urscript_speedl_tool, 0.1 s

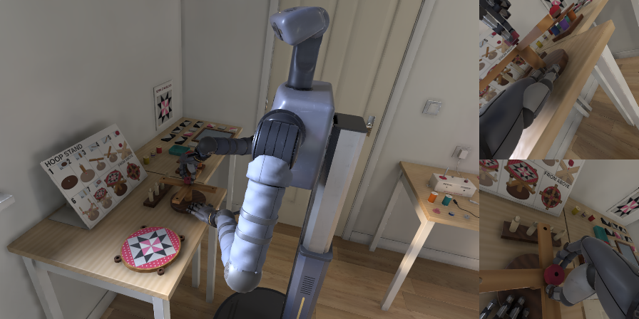R -169 669 1029, 0 100 0, -72 0 69, 36, tips 15 19 124, 23 71 125, 6 70 125, -10 43 56, -22 42 51. L -77 824 917, -18 95 25, 55 31 -78, 30, tips 56 -104 74, 27 -143 97, 4 -154 102, -18 -144 98, -40 -124 84. Base. Camera 1650, 4 48 88, 100 -8 0

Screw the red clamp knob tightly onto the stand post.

speedl(in_tool([0.002, -0.001, 0.006, -0.01, 0.00, -1.41]), a=5) # right
rq_move(121) # right
set_thumb([0.000, 0.000, 0.000]) # right
set_index([0.000, 0.024, 0.000]) # right
set_middle([0.000, 0.035, 0.001]) # right
set_ring([0.000, -0.010, 0.020]) # right
set_little([-0.005, -0.017, 0.036]) # right
speedl(in_tool([0.000, 0.000, 0.000, 0.00, 0.00, 0.00]), a=5) # left
rq_move(215) # left
set_thumb([0.000, 0.000, 0.000]) # left
set_index([0.000, 0.000, 0.000]) # left
set_middle([0.000, 0.000, 0.000]) # left
set_ring([0.000, 0.000, 0.000]) # left
set_little([0.000, 0.000, 0.000]) # left
set_base([0.000, 0.000, 0.00])
